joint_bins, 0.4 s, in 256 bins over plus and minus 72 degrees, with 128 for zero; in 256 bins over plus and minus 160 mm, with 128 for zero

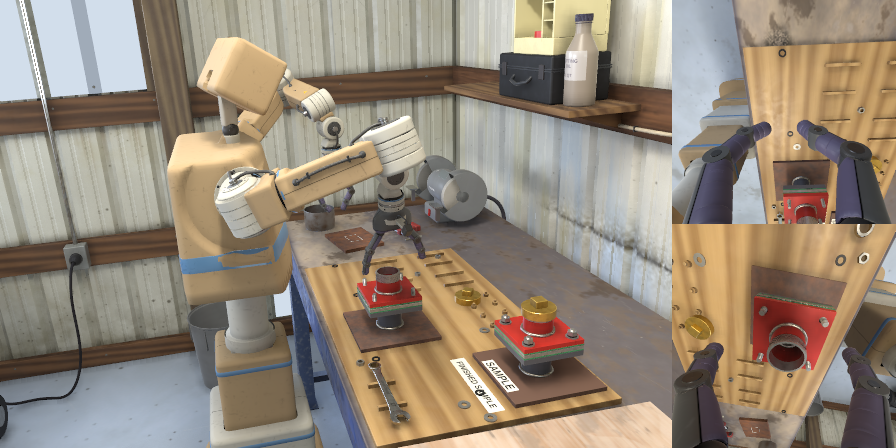R joints 112 18 -101 111 -68 13 -2, 358 -92 207, 6 17 -98, -99 -12 -8, 126, tips 0 -74 146, 0 73 147. L joints 135 46 -120 132 -73 25 -8, 300 297 242, 0 0 -100, 100 0 0, 27, tips 0 22 146, 0 -21 147. Torso joints 583. Base. Camera -5 -1338 740, 17 93 -32, 98 -20 -7

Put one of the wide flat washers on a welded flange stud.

125 142 122 131 128 124 114 196 128 138 127 128 116 127 128 128 128 128 128 128 128 54 128 128 128 128 128 128 128 128 128 128
